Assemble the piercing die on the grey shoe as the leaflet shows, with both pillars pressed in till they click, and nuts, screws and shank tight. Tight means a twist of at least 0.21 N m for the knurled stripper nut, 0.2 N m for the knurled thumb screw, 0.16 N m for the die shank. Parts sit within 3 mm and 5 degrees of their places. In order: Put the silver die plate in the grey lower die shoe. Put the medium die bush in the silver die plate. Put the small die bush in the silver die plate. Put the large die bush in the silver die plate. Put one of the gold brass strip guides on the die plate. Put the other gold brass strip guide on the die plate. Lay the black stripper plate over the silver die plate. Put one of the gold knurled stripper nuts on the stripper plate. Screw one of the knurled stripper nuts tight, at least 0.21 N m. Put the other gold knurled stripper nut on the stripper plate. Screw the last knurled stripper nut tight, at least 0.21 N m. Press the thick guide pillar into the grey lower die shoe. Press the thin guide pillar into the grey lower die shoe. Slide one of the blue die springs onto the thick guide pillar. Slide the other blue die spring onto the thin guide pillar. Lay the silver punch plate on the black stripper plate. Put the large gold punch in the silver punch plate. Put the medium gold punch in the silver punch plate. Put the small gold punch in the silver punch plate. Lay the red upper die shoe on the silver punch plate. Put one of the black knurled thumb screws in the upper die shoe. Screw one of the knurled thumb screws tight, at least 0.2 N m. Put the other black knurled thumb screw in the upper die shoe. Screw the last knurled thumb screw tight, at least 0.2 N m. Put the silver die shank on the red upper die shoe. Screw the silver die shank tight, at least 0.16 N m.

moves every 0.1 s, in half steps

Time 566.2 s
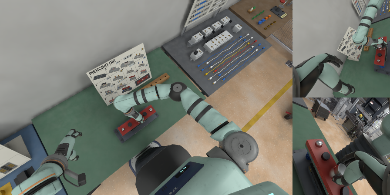C568 R503711295500600501576500436026t512519604i521558605m506558606e549640311 L447638254500600500510500401066t512500604i520421605m505421605e425604162

R502498500498600502500t503506499
R504496500498602502500
R504496502500602500500
R504498502500600500500e580500531
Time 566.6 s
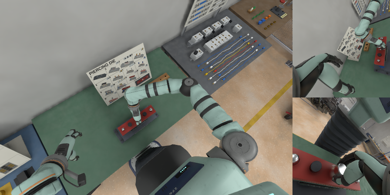C568 R503711295501600501511501401026t513519604i521558605m506558606e563641318 L447638254500600500510500401066t512500604i520421605m505421605e425604161

R504498500498600502500t501505500i499498500m500497499
R504498500498600502500t500501500i500499500m500499500
R506496500500586502500t500499500i500501500m500501500e566486517
R506496500500516502500t500499500i500501500m500501500
